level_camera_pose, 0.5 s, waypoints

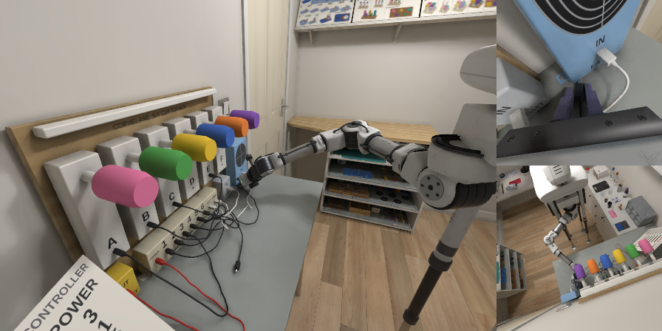R -46 541 919, -46 69 55, 77 0 64, 23. Base. Camera 1391, -1 43 90, 100 2 0
R488635480454569555577500564023 B500500500

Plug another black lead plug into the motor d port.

R488636480454569555577500564000
